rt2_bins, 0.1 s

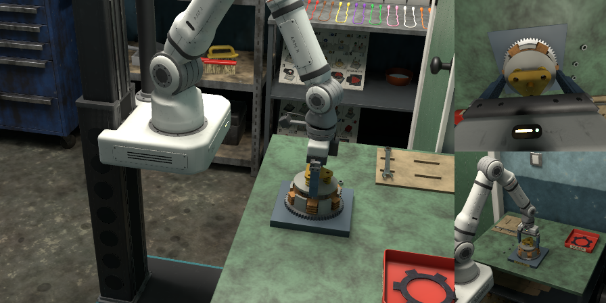R 465 -163 94, -1 0 -100, -1 100 0, 107. Base. Camera 555 -1464 890, -20 85 -49, 97 24 1

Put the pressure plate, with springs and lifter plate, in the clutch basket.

0 128 128 123 128 128 128 30 128 128 128
